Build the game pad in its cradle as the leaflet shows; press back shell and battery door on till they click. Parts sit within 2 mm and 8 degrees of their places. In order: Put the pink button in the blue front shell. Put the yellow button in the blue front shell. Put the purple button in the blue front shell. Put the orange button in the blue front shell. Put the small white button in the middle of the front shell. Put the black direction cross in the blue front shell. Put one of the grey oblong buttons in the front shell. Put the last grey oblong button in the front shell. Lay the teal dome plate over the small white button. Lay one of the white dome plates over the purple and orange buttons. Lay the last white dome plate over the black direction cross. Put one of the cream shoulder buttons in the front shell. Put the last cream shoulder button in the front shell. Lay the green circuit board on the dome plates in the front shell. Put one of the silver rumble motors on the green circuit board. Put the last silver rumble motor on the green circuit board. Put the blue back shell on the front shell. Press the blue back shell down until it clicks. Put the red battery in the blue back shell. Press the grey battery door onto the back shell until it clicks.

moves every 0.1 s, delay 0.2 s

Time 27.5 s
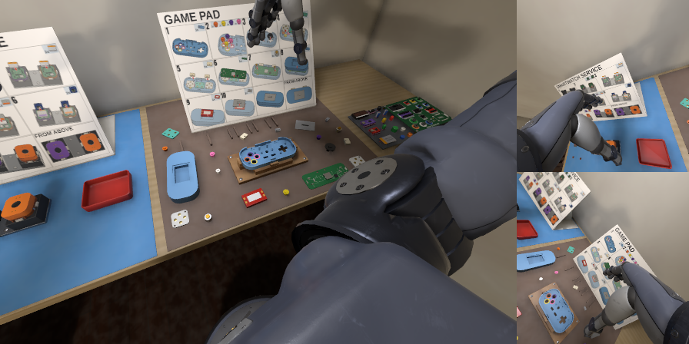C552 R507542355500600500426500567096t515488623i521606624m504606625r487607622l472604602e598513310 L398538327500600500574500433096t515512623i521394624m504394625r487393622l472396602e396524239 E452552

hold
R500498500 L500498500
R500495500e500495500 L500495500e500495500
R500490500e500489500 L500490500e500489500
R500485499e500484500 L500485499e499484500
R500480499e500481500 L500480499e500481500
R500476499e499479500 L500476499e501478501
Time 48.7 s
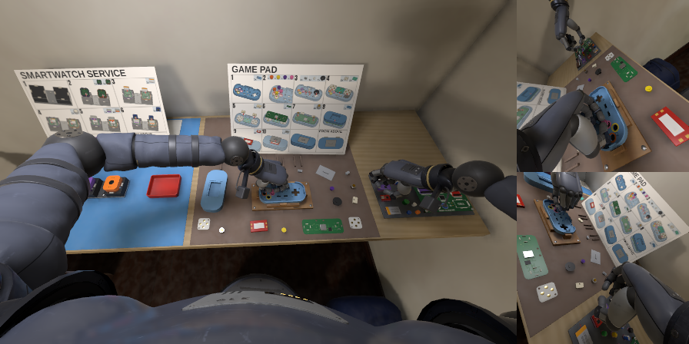C558 R589641322500600500441500581003t518533606i518560607m506543574r490540566l479539560e637563237 L511653326500600500400500496000t517464606i519446608m506457569r490459561l479460555e413582309 E504558

hold
L500501499
hold
hold
hold
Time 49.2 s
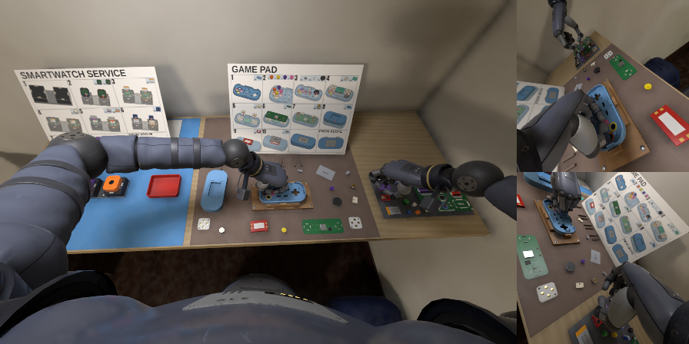C558 R589641322500600500441500581003t518533606i518560607m506543574r490540566l479539560e637563237 L511655326500600500400500496000t517464606i519446608m506457569r490459561l479460555e413583309 E504558

Lt500498499i500502499
Lt500499500i500501500
Lt500501500i500499500
Lt500502500i500498500
Lt500503500i500497500
Lt500501500i499496500m500500502r500500502l500500502
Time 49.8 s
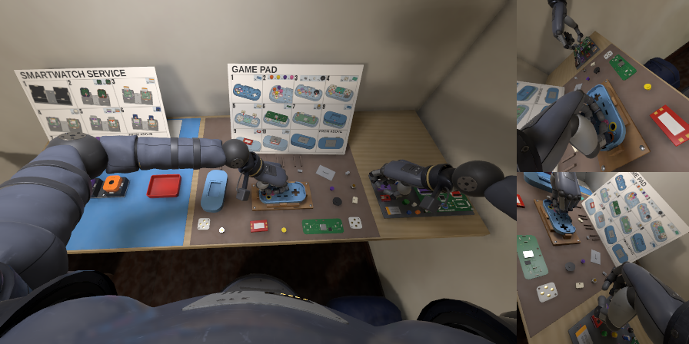C558 R589641322500600500441500581003t518533606i518560607m506543574r490540566l479539560e637563237 L511655326500600500400500496000t517464606i519445608m506457569r490459561l479460555e413583309 E504558

hold
Lm500500504r500501503
Li500499500m500500502r500500502l500500502
Lm500500502r500500502
L500498500m500500502r500500502
L500487499l500501501
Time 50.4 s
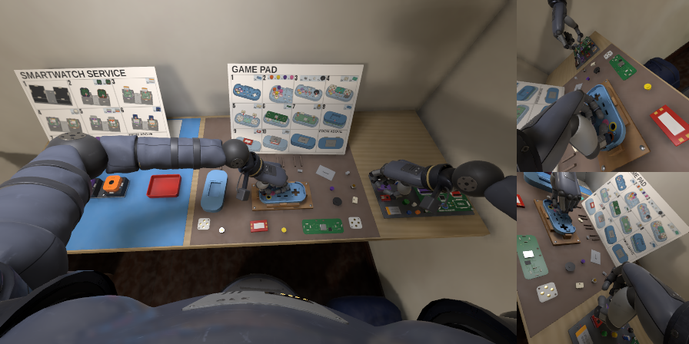C558 R589641322500600500441500581003t518533606i518560607m506543574r490540566l479539560e637563237 L511655326500600500400500496002t517465606i518441608m507457572r491460564l478460557e413583309 E504558

L501477495500498500500
L504479482500489500500e493507493
L507487470500478501500l501500501e494525484
L509495459500469501500e501539477
L512499454500465500500e512546474
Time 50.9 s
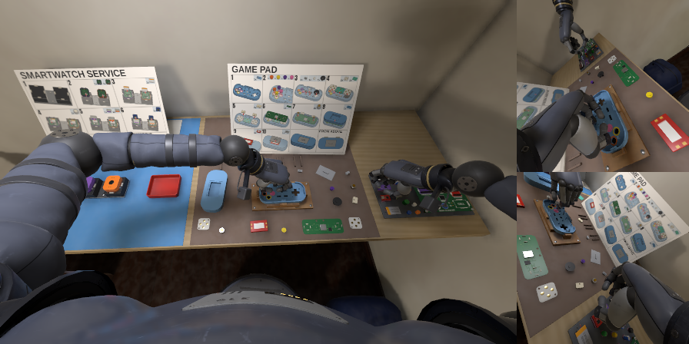C558 R589641322500600500441500581003t518533606i518560607m506543574r490540566l479539560e637563237 L512648323500600500401500489002t517465606i518440608m507457574r491460566l478461559e411583308 E504558

L512504456500467499500
L510510464501472500500
L506518478501483500500
L503524490500494500500
L500518497
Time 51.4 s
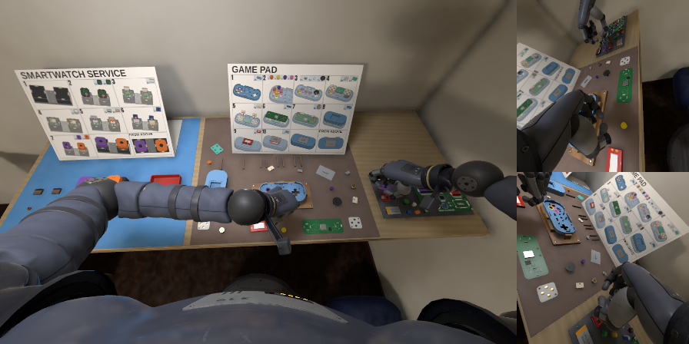C558 R589641322500600500441500581003t518533606i518560607m506543574r490540566l479539560e637563237 L517648301500600500422500437002t517465606i518440608m507457574r491460566l479461560e417605295 E504558

hold
hold
hold
L501507498
L502514497
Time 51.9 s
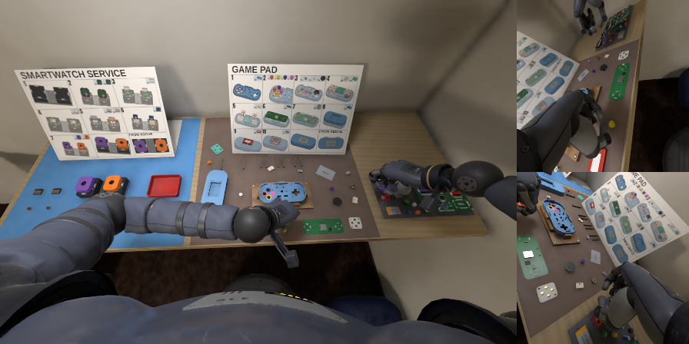C558 R589641322500600500441500581003t518533606i518560607m506543574r490540566l479539560e637563237 L518655299500600500426500433002t517465606i518440608m507457574r491460566l479461560e418609290 E504558

L501514497
L500511499e501501499
L500506499
hold
hold
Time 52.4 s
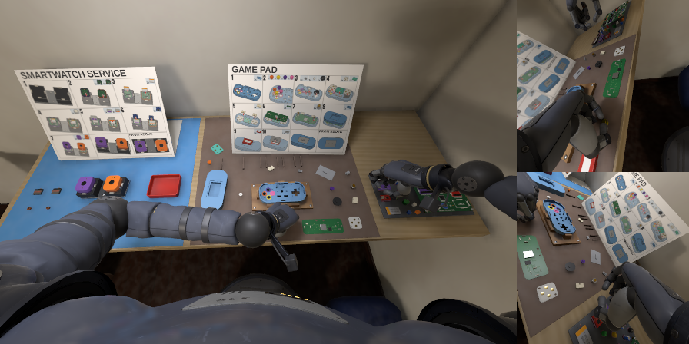C558 R589641322500600500441500581003t518533606i518560607m506543574r490540566l479539560e637563237 L518661298500600500426500433002t517465606i518440608m507457574r491460566l479461560e419611289 E504558

hold
Lt500496500i501505500
hold
Li500505500
Lt500498500i500505499
Lt500501498i500502498l500500499
Lt501500498i501502498m500500498r499500498l500500498
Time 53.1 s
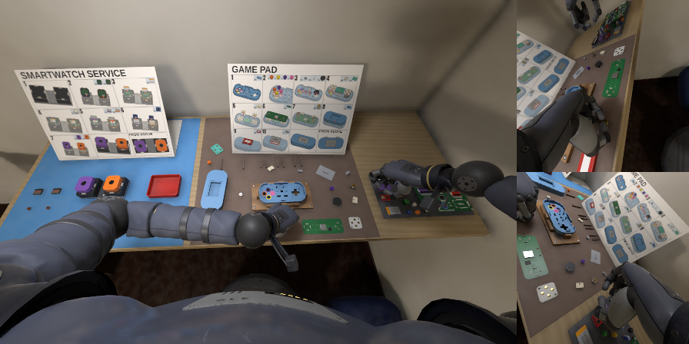C558 R589641322500600500441500581003t518533606i518560607m506543574r490540566l479539560e637563237 L518661298500600500426500433000t517463607i519444609m507457574r491460566l479461560e419611289 E504558

Lt501497498i501504498m500500497r500500497l500500497
Lt500497499i500503499m500500497
Lm500500497r500500497l500500498
Lr500499498l500499498
Lm500499498
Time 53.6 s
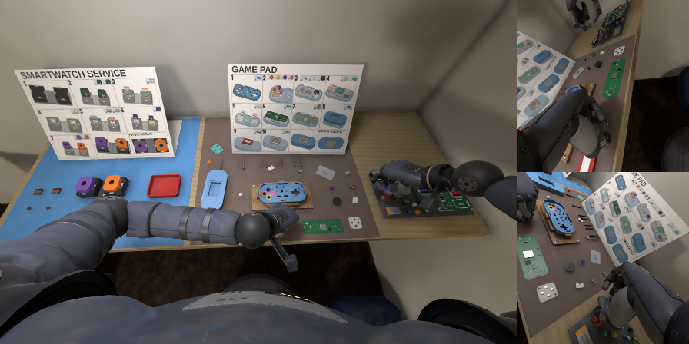C558 R589641322500600500441500581003t518533606i518560607m506543574r490540566l479539560e637563237 L518661298500600500426500433000t518464606i519446608m507457571r490460563l479461557e419611289 E504558

Lr500499499
L500501500
L500495500
L500483500
L498472505500499500500
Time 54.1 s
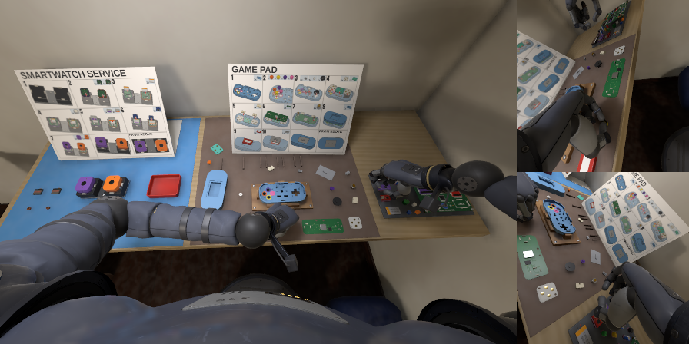C558 R589641322500600500441500581003t518533606i518560607m506543574r490540566l479539560e637563237 L518661298500600500426500433000t517464606i519446608m507456569r490459561l479460555e419611289 E504558

L495466512500497500500
L490472522500494500500
L485485534500490501500e491487510
L482495540500487501500e490489507
L482499542500486500500e490492503
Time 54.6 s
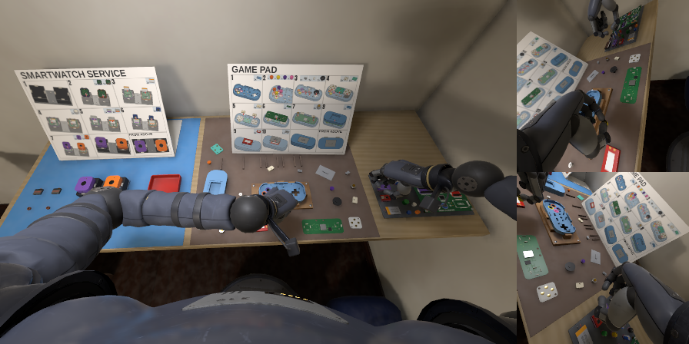C558 R589641322500600500441500581003t518533606i518560607m506543574r490540566l479539560e637563237 L515647305500600500430500428000t517464606i519446608m507456569r490459561l479460555e418607293 E504558

L484503535500488500500e492495501
L489508524500493500500
L494509512
L498505504501499500500
hold
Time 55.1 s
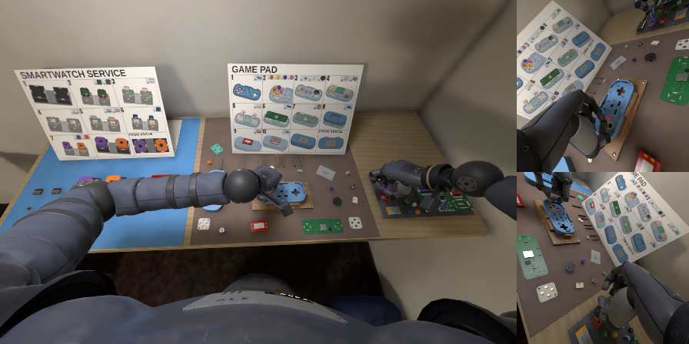C558 R589641322500600500441500581003t518533606i518560607m506543574r490540566l479539560e637563237 L508649322500600500446500416000t517464606i519446608m507456569r490459561l479460555e413603295 E504558

L500500500
L500500500
L500503500
L501508499
L501510499
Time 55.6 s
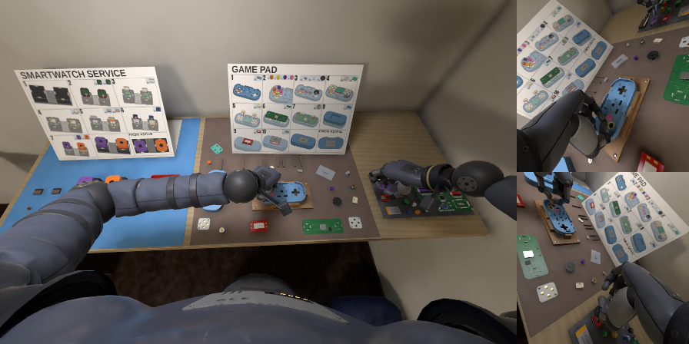C558 R589641322500600500441500581003t518533606i518560607m506543574r490540566l479539560e637563237 L507650323500600500446500416000t517464606i519446608m507456569r490459561l479460555e413603294 E504558

L501509500
L500507500
L500506499
L500505500
L500502500
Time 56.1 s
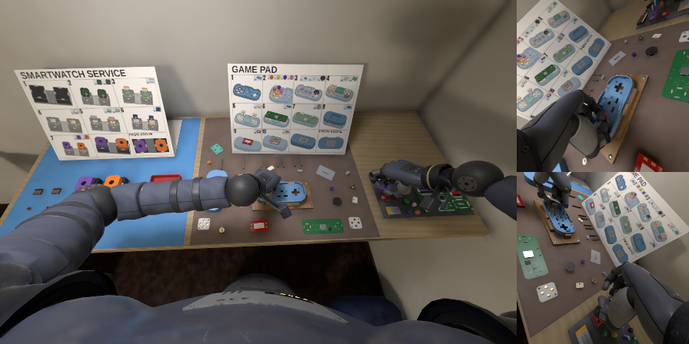C558 R589641322500600500441500581003t518533606i518560607m506543574r490540566l479539560e637563237 L508654323500600500446500416000t517464606i519446608m507456569r490459561l479460555e413605293 E504558

hold
hold
hold
R487502506500499500500 Lt500498499i500501499
R473505512500497500500 Lt499500500i500501500
R461508517500495500500 Lt500502500i500498500
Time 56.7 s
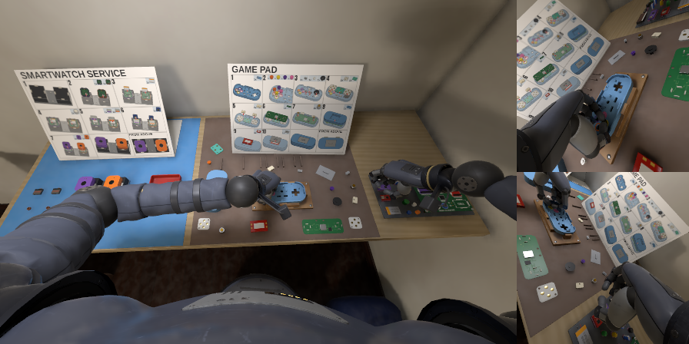C558 R589641322500600500441500581003t518533606i518560607m506543574r490540566l479539560e637563237 L508655323500600500446500416000t517464606i519446608m507456569r490459561l479460555e413605292 E504558

R455510521500495500500 L499498501t500503500i499497500
R453514521500495500500 L498485500i499495500m500500501r500500501
R458519519500495500500 L492473500t500501500m500500502r500500502l500500502
R474524511 L474474499499501500500t500499500r500501503l500501503e474482501
R490525504 L456482498499503500500m500500502r500501503e455475492
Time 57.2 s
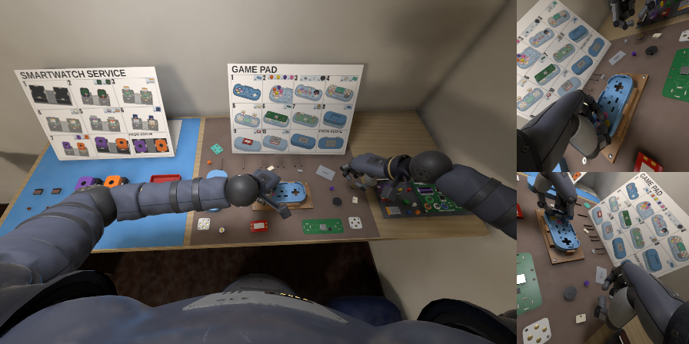C558 R569646331500600500435500576003t518533606i518560607m506543574r490540566l479539560e630582249 L507652323500600501446501416002t517466606i518443608m507456569r490459561l479460555e413605293 E504558

R497516499 L446488497500504500500m499500502l500501502e447472483
R499505499501499500500 L444492497500503500500r500500502e446470476
L443493498500503500500m500500502l500500501
R501500500500500500500 L446493498500503500500m500500502
L455495498499503500500
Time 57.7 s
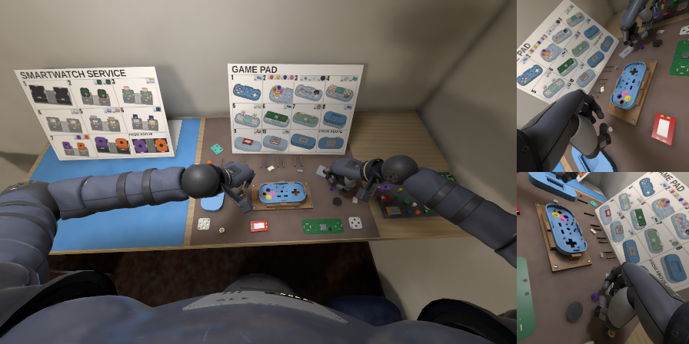C558 R562655334500600500432500574003t518533606i518560607m506543574r490540566l479539560e625590254 L485643322500600500442500418002t517465606i518440608m506456572r491460565l478461559e391592287 E504558

L466496499
L482497500500501500500m500500501
L494499500
hold
hold
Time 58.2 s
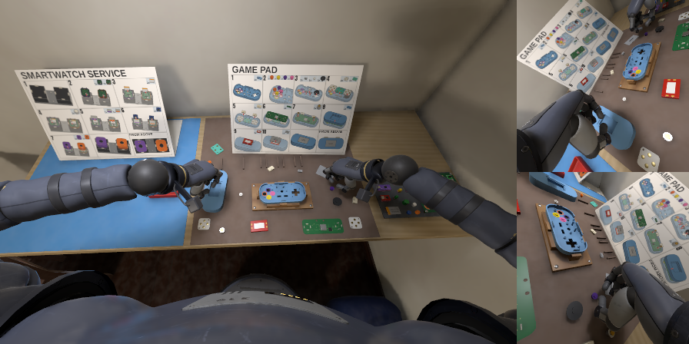C558 R562655334500600500432500574003t518533606i518560607m506543574r490540566l479539560e625590254 L464640321500600500439500421002t517465606i518440608m506456574r491460566l478461559e374578274 E504558

R499506499
R497513499
R497514499
R499510500
R499506500
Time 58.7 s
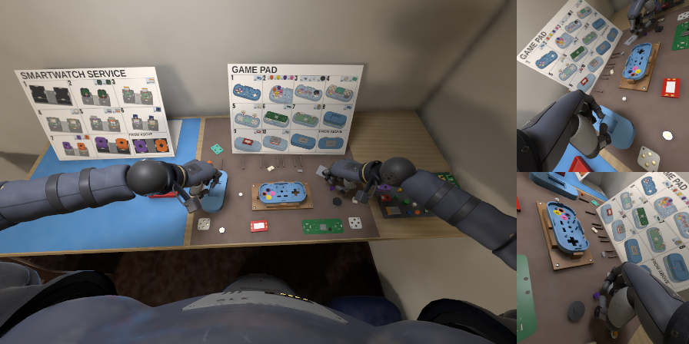C558 R562658334500600500432500574003t518533606i518560607m506543574r490540566l479539560e624591254 L463640321500600500439500421002t517465606i518440608m506456574r491460566l478461559e374577274 E504558

hold
hold
hold
Rt500505500i500496500
hold
Ri500495500
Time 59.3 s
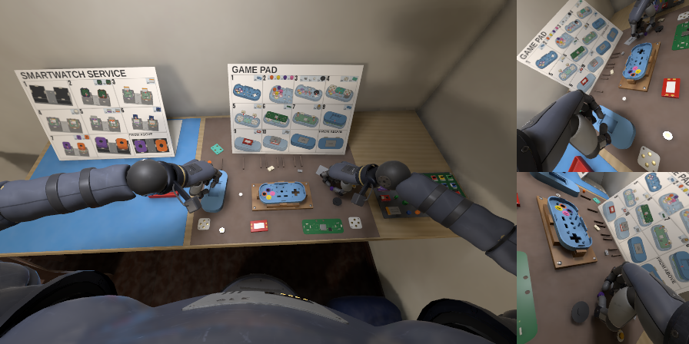C558 R561661334500600500432500574003t518533606i518560607m506543574r490540566l479539560e623593254 L463640321500600500439500421002t517465606i518440608m506456574r491460566l478461559e374577274 E504558

Ri501495500
Ri501495500
Rt500499499i500499499r500500499l500500499
Rm500500497r500500497l500500498
Rt500503498i500497498l501500497
